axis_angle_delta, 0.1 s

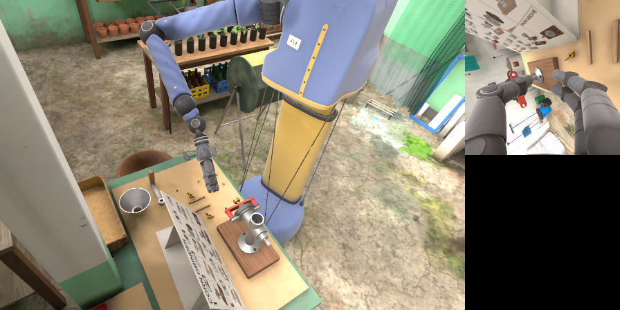R 698 9 1024, 38 72 -58, -44 -42 -80, 34, tips 0 -29 176, 15 27 178, -15 27 178. Base. Camera 1257 466 1964, -57 -39 -72, -64 76 9

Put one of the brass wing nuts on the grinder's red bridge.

position: -0.1 -1.3 -0.6; rotation: -0.77 0.59 -0.25 11.7; gripper: 3.4; thumb: 0.0 0.0 0.0; index: 0.0 0.0 0.0; middle: 0.0 0.0 -0.1
base: 0.0 0.0 0.0
